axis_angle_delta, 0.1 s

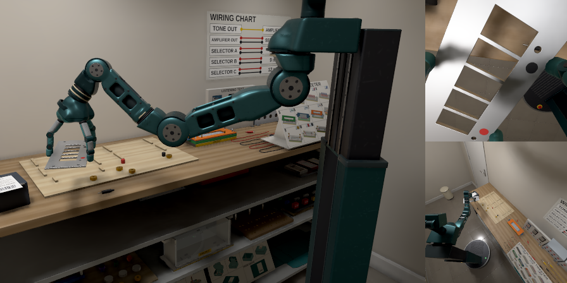R 674 6 171, 1 0 -100, -96 -27 -1, 125, tips 0 -79 152, 58 33 154, -58 33 154. Base. Camera 279 971 503, 0 -96 -29, -100 -1 2

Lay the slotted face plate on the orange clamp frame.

position: 0.1 -0.1 0.0; rotation: 0.98 0.06 0.18 0.1; gripper: 11.0; thumb: 0.1 1.2 0.2; index: -0.3 -0.7 0.1; middle: 0.2 -0.8 0.1
base: 0.0 0.0 -4.6
